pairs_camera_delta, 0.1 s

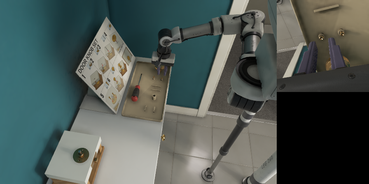R 124 -103 1215, 0 65 76, -98 -14 12, 22. Base. Camera 926, -1 -65 -76

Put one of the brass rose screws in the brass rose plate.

position x=+2 y=+13 z=+12 rotation rx=+0.1 ry=+0.1 rz=+0.0 | base forward=+0 left=+0 turn_left=+0.0
